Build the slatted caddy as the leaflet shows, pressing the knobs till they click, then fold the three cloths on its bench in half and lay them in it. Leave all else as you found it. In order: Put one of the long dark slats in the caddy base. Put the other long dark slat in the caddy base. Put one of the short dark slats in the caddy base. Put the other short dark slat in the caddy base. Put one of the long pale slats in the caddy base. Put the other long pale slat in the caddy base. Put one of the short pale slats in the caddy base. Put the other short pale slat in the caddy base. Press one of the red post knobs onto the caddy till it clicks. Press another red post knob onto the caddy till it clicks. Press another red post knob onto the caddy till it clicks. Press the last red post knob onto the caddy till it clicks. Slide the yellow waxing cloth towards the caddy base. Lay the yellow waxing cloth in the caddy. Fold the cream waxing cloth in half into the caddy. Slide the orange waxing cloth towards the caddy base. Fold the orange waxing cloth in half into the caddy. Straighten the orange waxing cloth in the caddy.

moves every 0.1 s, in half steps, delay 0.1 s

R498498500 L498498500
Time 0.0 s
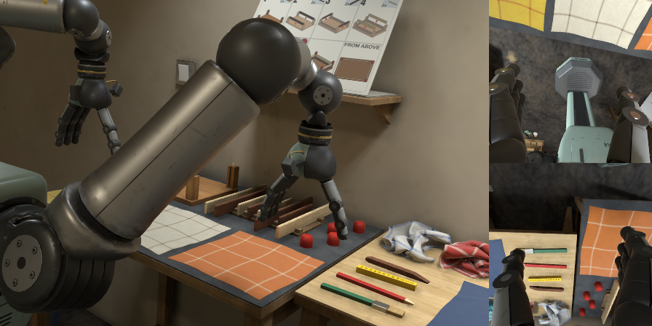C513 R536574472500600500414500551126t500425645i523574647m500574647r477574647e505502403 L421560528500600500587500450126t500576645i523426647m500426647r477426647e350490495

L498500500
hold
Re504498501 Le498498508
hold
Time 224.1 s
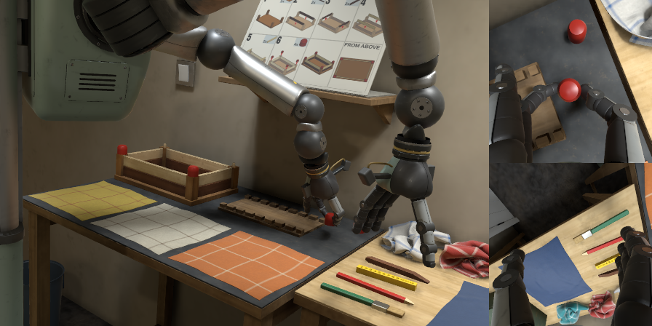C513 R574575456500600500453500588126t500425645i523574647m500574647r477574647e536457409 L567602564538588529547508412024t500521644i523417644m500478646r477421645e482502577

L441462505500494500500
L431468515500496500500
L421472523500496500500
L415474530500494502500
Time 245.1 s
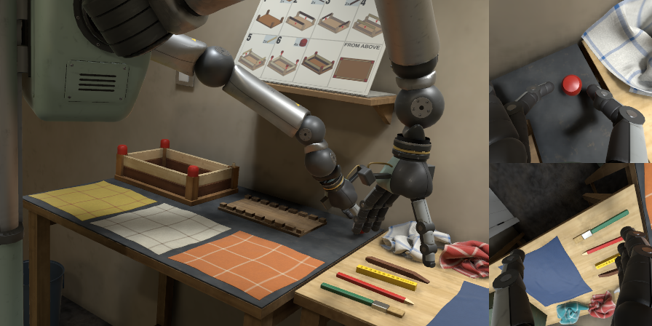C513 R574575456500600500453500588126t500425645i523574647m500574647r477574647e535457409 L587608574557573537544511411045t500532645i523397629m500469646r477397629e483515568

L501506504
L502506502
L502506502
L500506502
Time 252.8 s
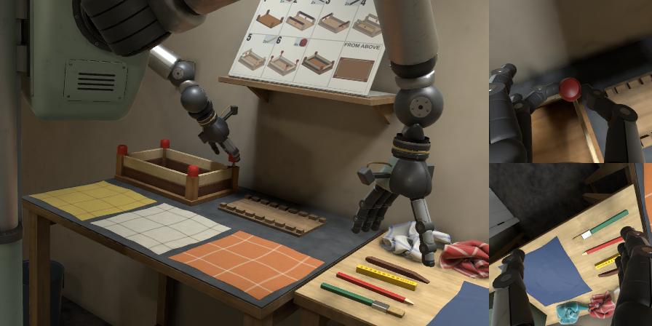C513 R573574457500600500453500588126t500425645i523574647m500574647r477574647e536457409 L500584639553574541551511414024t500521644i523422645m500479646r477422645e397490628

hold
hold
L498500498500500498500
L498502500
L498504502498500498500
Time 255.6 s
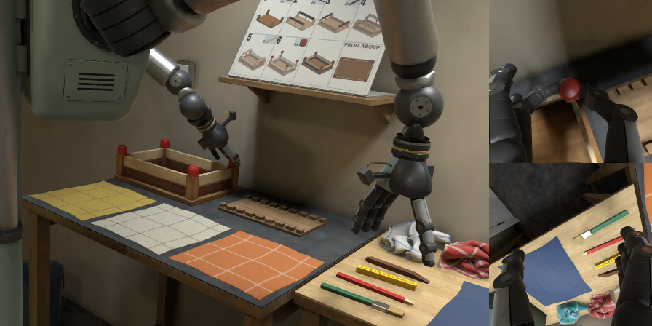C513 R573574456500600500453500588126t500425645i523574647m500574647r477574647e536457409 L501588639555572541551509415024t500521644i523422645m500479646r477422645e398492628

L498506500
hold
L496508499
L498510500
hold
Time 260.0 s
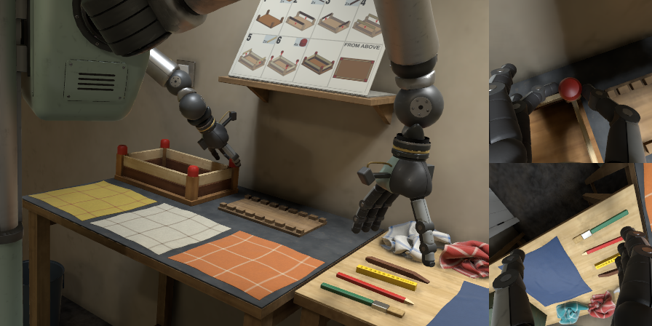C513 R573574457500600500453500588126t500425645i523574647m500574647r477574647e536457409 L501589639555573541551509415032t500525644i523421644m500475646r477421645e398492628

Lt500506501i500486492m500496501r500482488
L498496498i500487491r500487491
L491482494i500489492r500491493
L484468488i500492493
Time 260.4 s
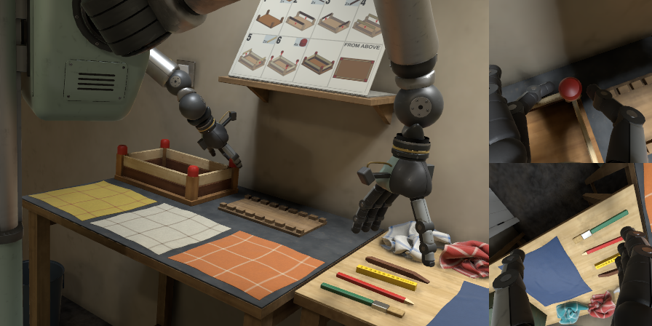C513 R573574457500600500453500588126t500425645i523574647m500574647r477574647e536457409 L500588639555573541551509415045t500532645i523406636m500470647r477403634e397492628

L475460484
L472458479498498502500
L470468477491488502500i500498499r500499499
L472484477487480503500
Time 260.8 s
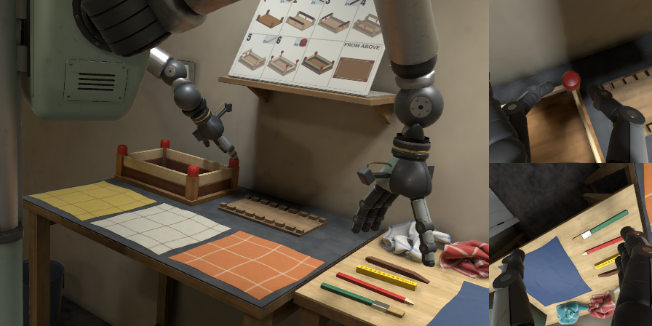C513 R573574457500600500453500588126t500425645i523574647m500574647r477574647e536457409 L496581636555573541552509415045t500532645i523399630m500470647r477398630e390490627

L472490477487476503500
L472492477487474505500
L473492475485474505500
L473492475485476503500
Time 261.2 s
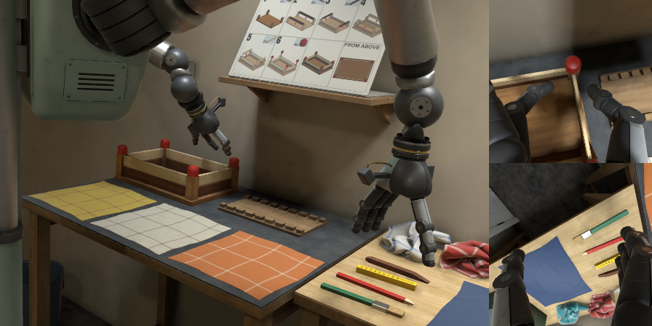C513 R574574457500600500453500588126t500425645i523574647m500574647r477574647e536457409 L490578631546578542565502424045t500532645i523397629m500470647r477397629e391489627

L474494478487478503500
L478496481489480504500e530484505
L484498482491484504500e530484503
L489498487493488503500e521494505
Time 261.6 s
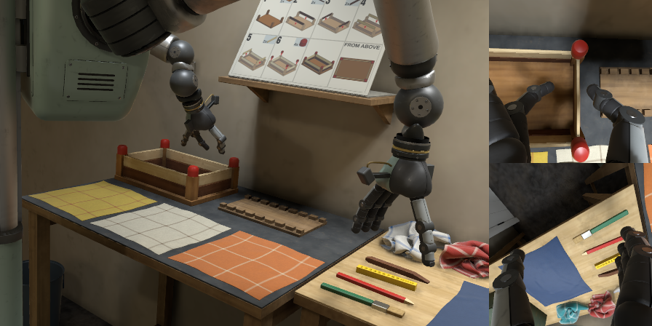C513 R573574457500600500453500588126t500425645i523574647m500574647r477574647e536457409 L484577626537584540578496438045t500532645i523397629m500470647r477397629e396486628

hold
hold
hold
Lt500502501i500501501m500498500r500501501
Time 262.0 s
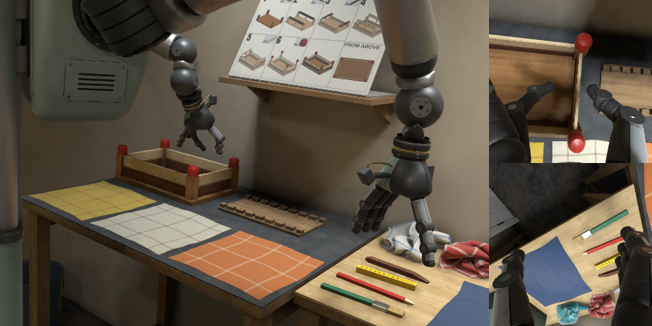C513 R573574457500600500453500588126t500425645i523574647m500574647r477574647e536457409 L483577625534585540580495441045t500532645i523397629m500470647r477397629e397486628

Lt500513504i500508507m500487503r500508507
Lt500524504i500517512m500474503r500518513
Lt500535501i500523515m500462500r500523515
Lt500532498m500471498r500520512
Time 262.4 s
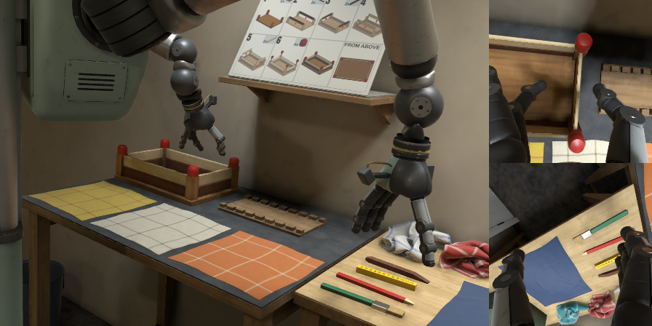C513 R573574457500600500453500588126t500425645i523574647m500574647r477574647e536457409 L483577625534585540580495441087t500551649i523412640m500447650r477412640e397486628

Li500514507m500480497r500514507
Lt500514496r500508503
hold
Lm500498499
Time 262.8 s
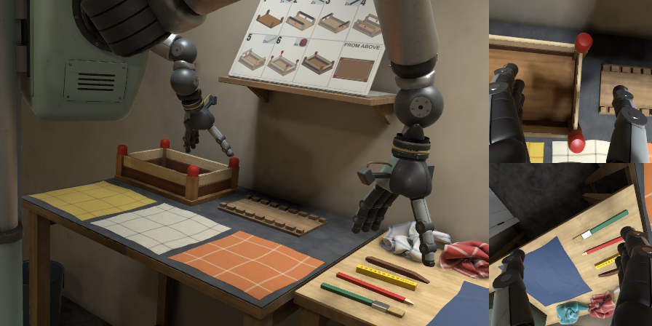C513 R573574457500600500453500588126t500425645i523574647m500574647r477574647e536457409 L483577625534585540580495441126t500573646i523425647m500427647r477426647e397486628

hold
R499498496 Li500501500
R502494490500502498500
R504492482500504498500
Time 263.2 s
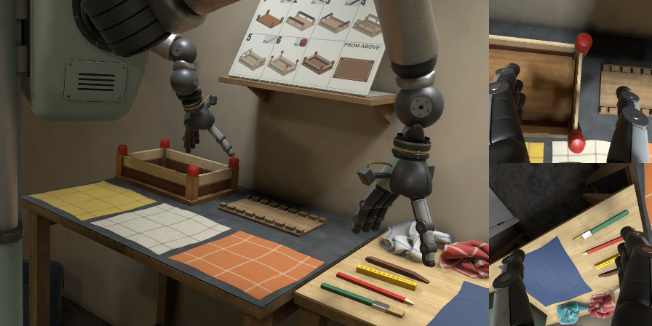C513 R574574456500600500454500589126t500425645i523574647m500574647r477574647e535457408 L483577625534585540580495441126t500576645i523426647m500426647r477426647e397486628

R505490477500506498500
R507490471502506498500
R508488467502508498500e490494481
R509486461502508498500e486492478
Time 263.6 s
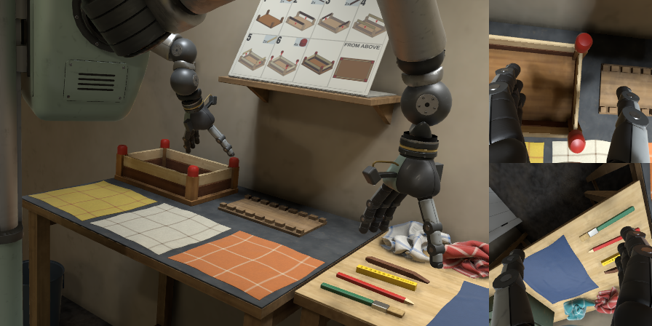C513 R576572450501600501458500591126t500425645i523574647m500574647r477574647e533456403 L483577625534585540580495441126t500576645i523426647m500426647r477426647e397486628

R509484459503510497500e484496472
R508486455503512497500e481500465
R505486452503512497500e479500465
R503488449505512497500e476502462
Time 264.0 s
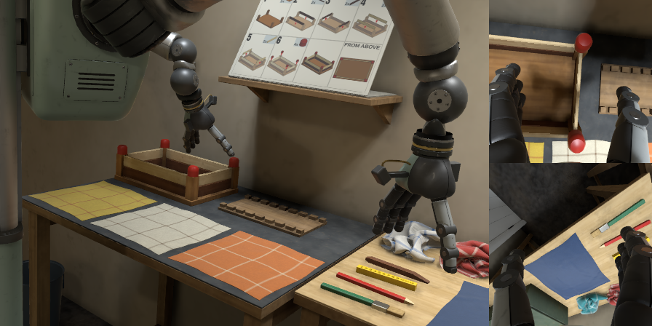C513 R578569442503600503465498594126t500425645i523574647m500574647r477574647e529456397 L483577625534585540580495441126t500576645i523426647m500426647r477426647e397485628

R499490449507514497500e473506457
R495494450508514500500e473512455
R493498451508514500500e471516455
R489504457510514500500e471518456
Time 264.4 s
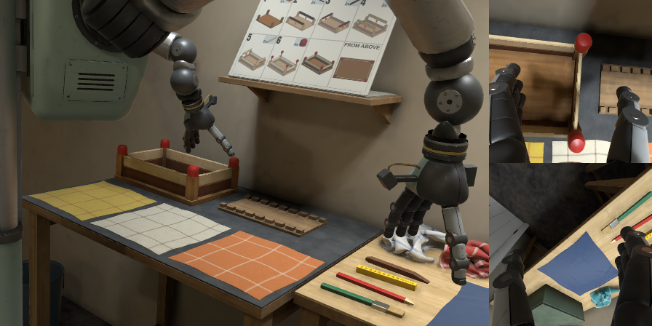C513 R578568431505600508474493596126t500425645i523574647m500574647r477574647e523457386 L483577625534585540580495441126t500576645i523426647m500426647r477426647e397486628

R484508462512514501500
R480512471514512503500
R476518480516512504500
R474524490518512504500
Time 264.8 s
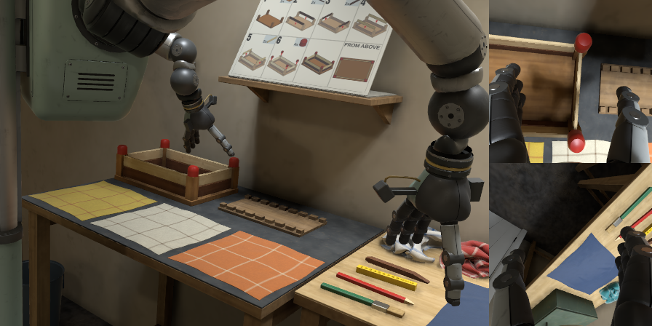C513 R574571423505598519486482597126t500425645i523574647m500574647r477574647e513467372 L483577625534585540580495441126t500576645i523426647m500426647r477426647e397486628

R470530504518508504500
R469532518520506504500
R466534533521504507500e484562478
R464534549523500507500e488574483
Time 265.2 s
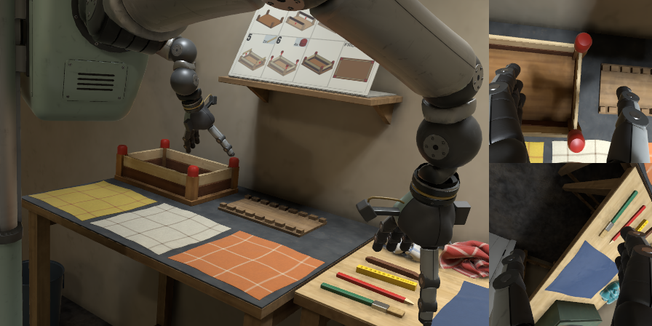C513 R568578426503595532491469595126t500425645i523574647m500574647r477574647e509476367 L483577625534585540580495441126t500576645i523426647m500426647r477426647e397486628

R463534563525498508500e492576490
R463530582525494508500e498582500
R462524596525490506500e506586510 Le504500499
R459518608525488506500e514584520
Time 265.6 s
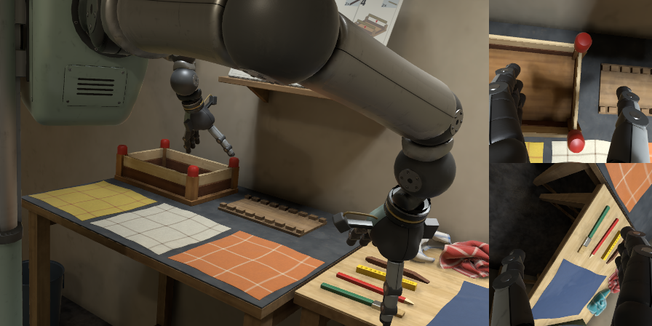C513 R559586445495586550491449586126t500425645i523574647m500574647r477574647e508496365 L483578625534585539580495441126t500576645i523426647m500426647r477426647e397487628

R461508628528482504500e525584534
R453508633525480506500e533582544
R452492637524476503500e537570552
R449482636522474501500e540560558
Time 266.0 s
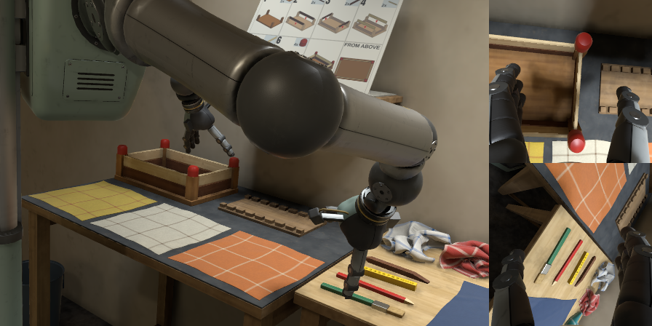C513 R550586475483575564481433572126t500425645i523574647m500574647r477574647e514513374 L483577625534585540580495441126t500576645i523426647m500426647r477426647e397485628

R444474639523472499500e546550568
R439466634519468496500e551540575
R434460629517466496500e553528582
R427456623516464493500e554518588
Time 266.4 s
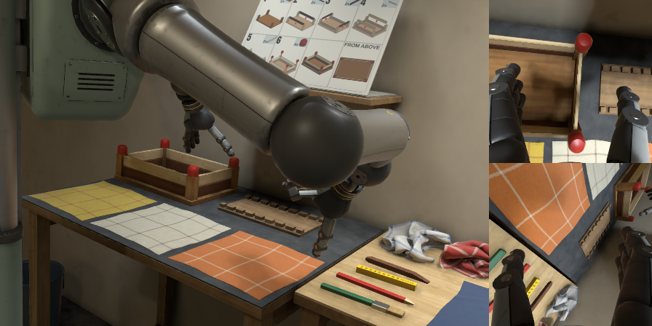C513 R536580505468565569464424555126t500425645i523574647m500574647r477574647e525522390 L483577625534585540580495441126t500576645i523426647m500426647r477426647e397485628

R423454614514462491500e554506594
R420454601511462488500e552494596
R420456589507462485500e548482595
R419460576506460483500e546470597
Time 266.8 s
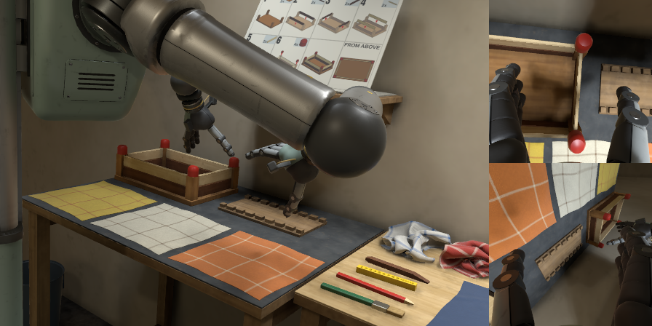C513 R519570529454563563444425535126t500425645i523574647m500574647r477574647e536521410 L483577625534585540580495441126t500576645i523426647m500426647r477426647e397485628

R420464564504460482500e541460598
R425470551501462480500e534454594
R429476541499464477500e529444591
R436484529497466477500e521440587
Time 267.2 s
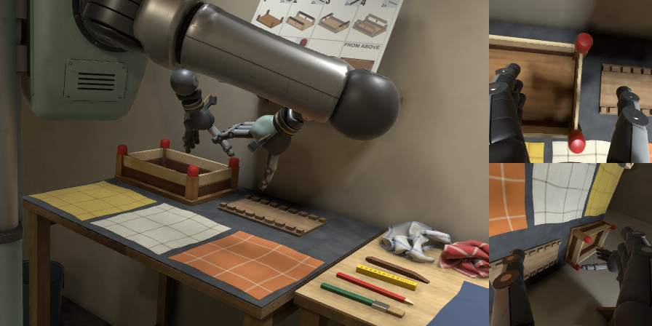C513 R502564541448570549426435514126t500425645i523574647m500574647r477574647e544510431 L483578625534585540580495441126t500576645i523426647m500426647r477426647e397485628

R445490518495466476500e514436583
R455496508494468474500e509432580
R465500502494470474500e502432572
R472504498492472473500e496428571
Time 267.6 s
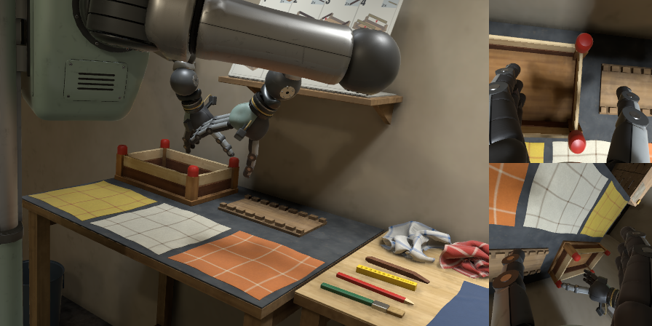C513 R493563544451580534414449499126t500425645i523574647m500574647r477574647e546500444 L483578625534585539580495441126t500576645i523426647m500426647r477426647e397485628

R481506492492474473500e494428562
R491508488492476473500e485434558
R499506487492480473500e482432553
R505508485490482473500e480440551
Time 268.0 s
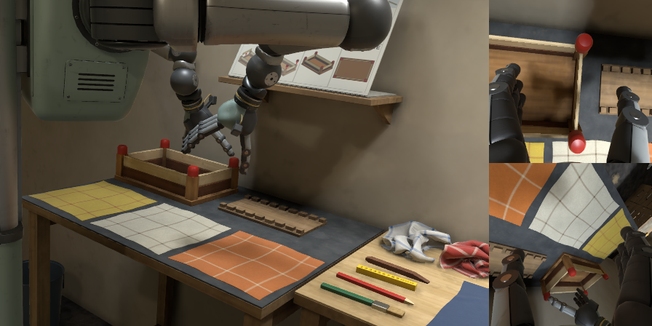C513 R490565542463591520407466484126t500425645i523574647m500574647r477574647e544484458 L483577625534585539580495441126t500576645i523426647m500426647r477426647e397485628

R510506482489482475500e477442546
R514506483491484477500e474444541
R518506484491488477500e476450535
R520502484492490480500e477458530
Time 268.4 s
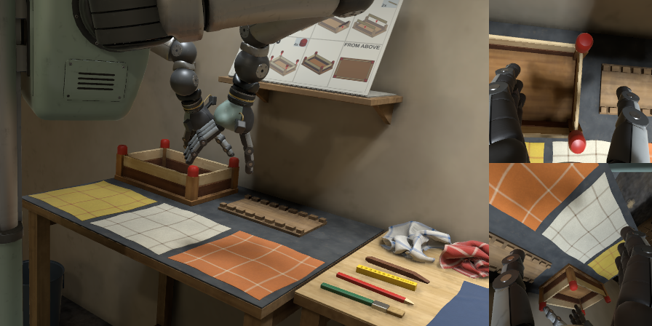C513 R494567539479597510405482474126t500425645i523574647m500574647r477574647e540471468 L483578625534585539580495441126t500576645i523426647m500426647r477426647e397485628

R522500484492490482500e478460526
R520500484494492482500e478466524
R520500486495492485500e479470520
R517498489494494488500e481478518
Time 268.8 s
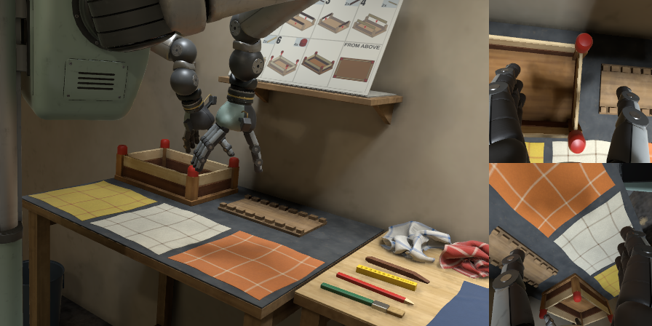C513 R499567536494600503406495467126t500425645i523574647m500574647r477574647e534460474 L483578625534585539580495441126t500576645i523426647m500426647r477426647e397485628

R514498491496496491500e484482515
R510498492498498491500
R506498491497498493500
R503498495
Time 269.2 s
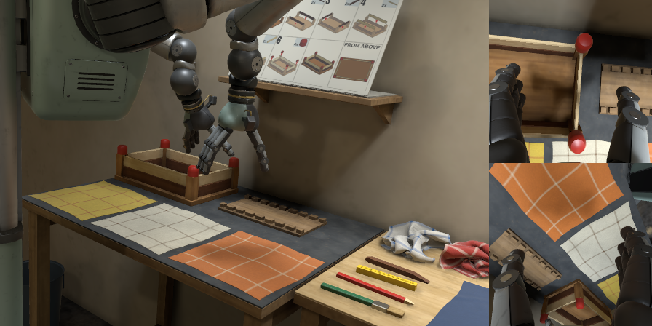C513 R502567534499600500406499465126t500425645i523574647m500574647r477574647e532457476 L483577625534585539580495441126t500576645i523426647m500426647r477426647e397485628

hold
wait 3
R499498496
R497498495
hold
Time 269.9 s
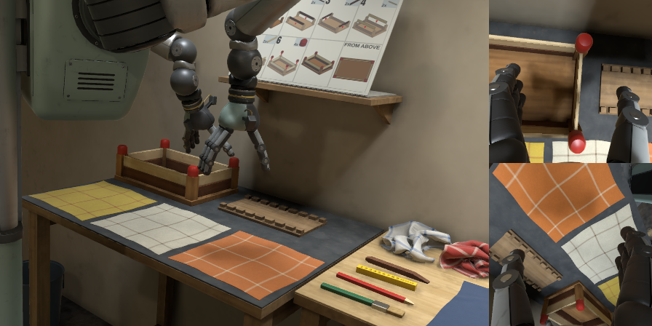C513 R502567534500600500406500465126t500425645i523574647m500574647r477574647e531457476 L483577625534585539580495441126t500576645i523426647m500426647r477426647e397485628

R499498496
hold
hold
Rt500502500i500498500m500498500r500498500 L498496489498494502500t500497500i500502500m500503500r500502500
R498502498t500506500i500494500m500494500r500494500 L499496479493486503500t500494500i500506500m500506500r500506500
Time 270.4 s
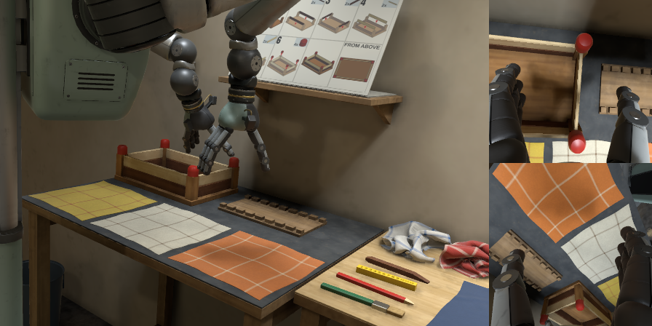C513 R502567534500600500406500465126t500425645i523573647m500573647r477573647e531457476 L482577625533586539581495442126t500575645i523427647m500426647r477427647e398485628

R498504498t500509500i500491500m500491500r500491500 L500496471489480502500t500491500i500509500m500509500r500509500
R501504496t500510500i500490500m500490500r500490500 L500496465487476503500t500490500i500510500m500510500r500510500
R499504496t500510500i500490500m500490500r500490500 L498494463485476505500t500490500i500510500m500511500r500510500
R498506498t500508500i500489500m500489500r500489500 L501494461485474503500t500492500i500511500m500511500r500511500
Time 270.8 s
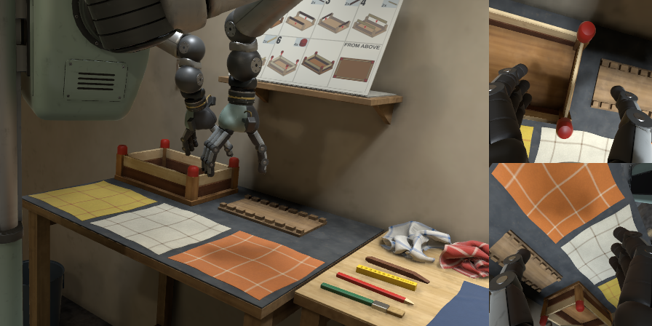C513 R502568534500600500406500465111t500434646i523563647m500563647r477563647e531458476 L483577619526589536589492455111t500566645i523437647m500437647r477437647e405483628

R498506498t500507499i500489499m500489499r500489499 L501496461485474503500t500493500i500510500m500511500r500511500
R498506498t500506499i500489499m500489499r500489499 L501496459485476505500t500494500i500510500m500511500r500511500
R498506498t500506500i500489500m500489500r500489500 L501496459485476505500t500494500i500511500m500511500r500511500e543484493
R498508498t500507499i500489500m500489500r500489500 L501498459487474503500t500493500i500511500m500511500r500511500e543474491
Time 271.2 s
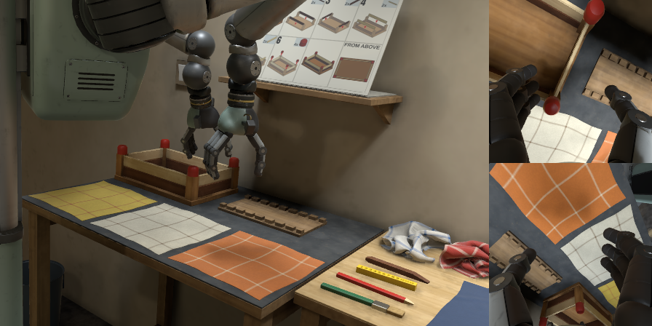C513 R502570534500600500406500465090t500442645i523550646m500550646r477550646e531459477 L483577610518594529596490474090t500558646i523449647m500450647r477450647e414481628

R498508498t500508499i500489500m500489500r500489500 L502496457487474503500t500492500i500511500m500512500r500511500e541482491
R501508496t500510500i500488500m500488500r500488500 L502496455485476505500t500491500i500511500m500512500r500511500e532492493
R498508498t500510500i500495500m500495500r500495500 L502498455485476503500t500490500i500510500m500505500r500505500e528496494
R498508498t500510500i500495500m500495500r500495500 L502498455485474503500t500490500i500505500m500505500r500505500e528488492
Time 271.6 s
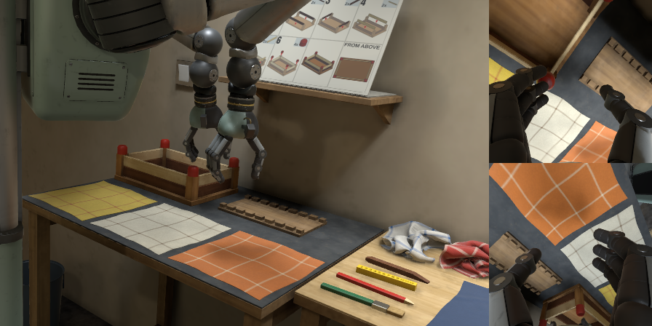C513 R502572534500600500406500465067t500452645i523537646m500537646r477537646e532460478 L483577600509597521600491497067t500549646i523463647m500464647r477463647e424477625

R498508498t500510500i500496500m500496500r500496500 L502498455485474505500t500490500i500504500m500503500r500504500e531480489
R499508496t500510500 L504498454485476505500t500491500e527490492
R498510498t500503500 L505498450485476503500t500499499i500501499m500501499r500501499e524500493
R498510498t500513498i500492499m500492499r500492499 L505500450485476503500t500493498i500505499m500506499r500506499e519502496
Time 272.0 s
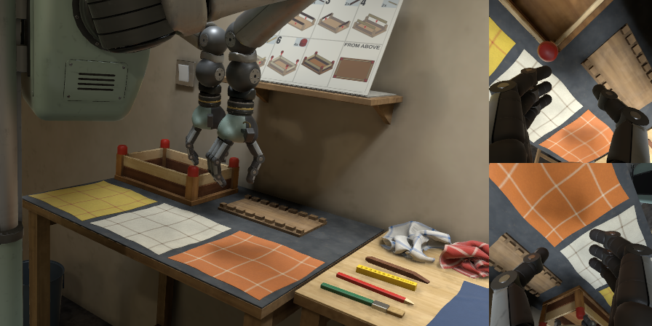C513 R502574534500600500406500465054t500462645i523533647m500533647r477533647e532462479 L484577590504599510598495517055t500540646i523466647m500466647r477466647e429475624

R498510498t500502500i500499500m500499500r500499500 L504502454485478503500t500498499i500501500m500501500r500501500
R498508498t500504500i500499500m500499500r500499500 L505500460487480501500t500495500
R498506498t500499501i500503501m500503501r500503501 L504500466491484502500t500492499i500503500m500502500r500502500
R498504498 L502500474493488503500t500498500i500499500m500499500r500499500
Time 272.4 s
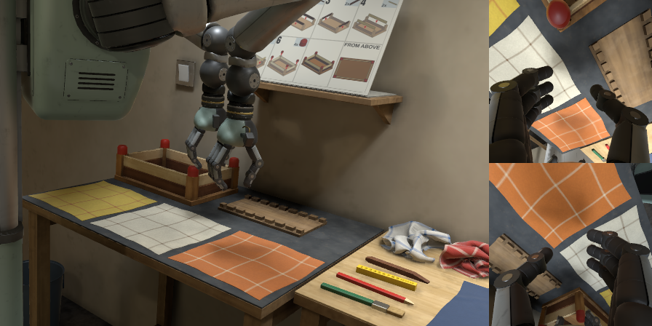C513 R502577534500600500406500465047t500466645i523531646m500531646r477531646e532463479 L485577582501600502595498531050t500536645i523468647m500468647r477468647e432476623

Ri500502500m500502500r500502500
Lm500498500
L498498498
hold
